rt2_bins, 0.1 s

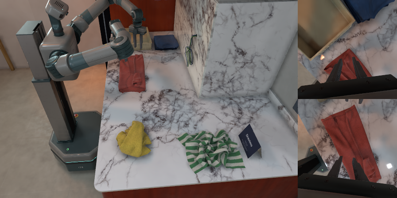R 447 28 108, 11 1 -99, 84 -53 8, 40. L 565 230 97, -1 0 -100, 87 -49 -1, 40. Base. Camera 534 -1387 959, 5 75 -66, 100 -7 -1

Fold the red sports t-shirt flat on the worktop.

0 126 140 128 129 125 114 175 130 129 128 128 128 116 176 128 128 128
